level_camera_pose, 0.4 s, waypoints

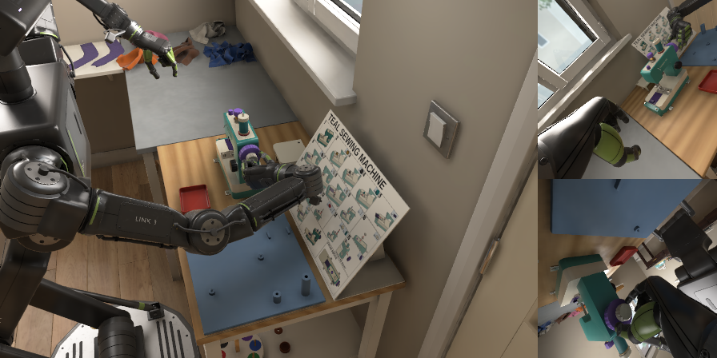R -53 760 983, -30 -1 95, -83 49 -26, 24, tips 15 20 125, 15 74 126, 7 43 70, -10 41 61, -22 40 55. L -340 674 1331, 17 99 -2, -98 17 13, 29, tips 15 -16 124, 15 -77 125, 6 -43 74, -10 -40 66, -21 -39 60. Base. Camera 930, -1 64 77, 100 1 0
R487690496470499595417549474024t500500500i500500500m500500500r500500500l500500500 L415668583517599498402517513029t500500500i500500500m500500500r500500500l500500500 B500500500

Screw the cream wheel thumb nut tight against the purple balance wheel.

R487690496470499595433572480023i500499500m499501504r500500503l500500503 Lt500501500
